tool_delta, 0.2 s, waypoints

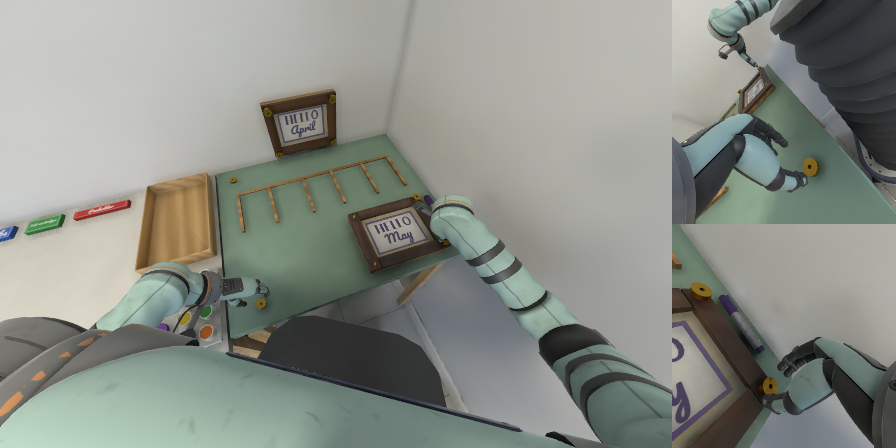R 306 550 313, 1 100 0, 87 -1 49, 36, tips 13 15 105, 18 63 105, 4 64 105. L -204 551 140, 0 100 0, -91 0 -41, 27, tips 13 -12 105, 13 -67 106, 5 -36 65. Base. Head 12 53. Camera 616, -1 84 54, 100 1 0

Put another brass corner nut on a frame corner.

R500500500500500500499t500500500i500499500m500500500 L500500500500500500538t500519499i504480499m498468537 B500500500
